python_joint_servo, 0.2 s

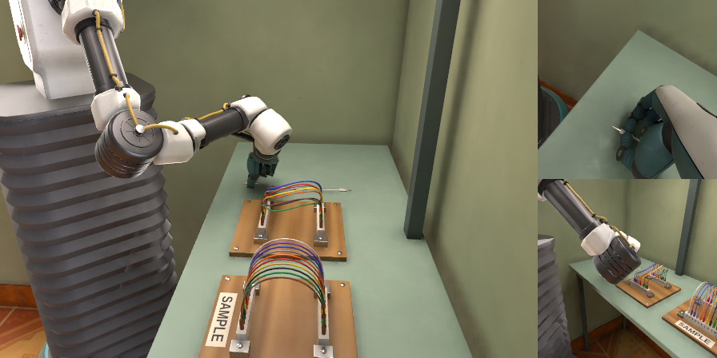R joints -14 45 114 76 -69 -38, 310 -282 -3, -18 14 -97, 60 80 0, 0, tips 18 37 105, 19 52 107, 7 44 63, -10 41 56, -22 41 51. Torso joints 366. Base. Camera -227 -1154 513, 51 74 -44, 82 -57 -1
arm.servo_j([-0.250, 0.793, 1.988, 1.326, -1.205, -0.662])
arm.gripper.move(0.000)
arm.move_thumb(0.018, 0.037, 0.105)
arm.move_index(0.019, 0.052, 0.107)
arm.move_middle(0.007, 0.044, 0.063)
arm.move_ring(-0.010, 0.041, 0.056)
arm.move_little(-0.022, 0.041, 0.051)
torso.move(0.366)
base.move(0.000, 0.000, 0.000)

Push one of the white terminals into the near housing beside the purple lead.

arm.servo_j([-0.263, 0.846, 2.056, 1.307, -1.199, -0.621])
arm.move_thumb(0.019, 0.047, 0.100)
arm.move_index(0.021, 0.042, 0.101)
arm.move_ring(-0.010, 0.043, 0.055)
arm.move_little(-0.021, 0.041, 0.051)
